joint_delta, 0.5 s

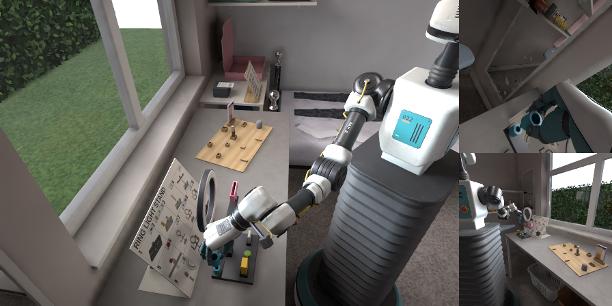R joints 52 -11 52 -31 -65 29, 712 -184 243, 13 -11 -99, 92 -35 16, 21, tips 13 31 126, 22 66 129, 3 67 131, -10 40 66, -21 39 60. Torso joints 451. Base. Camera 957 217 1002, -48 -61 -63, -76 64 -4

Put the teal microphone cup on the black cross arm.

R488500499496511505485t502529490i498487497m501484494r500500500l500500500 B500500500
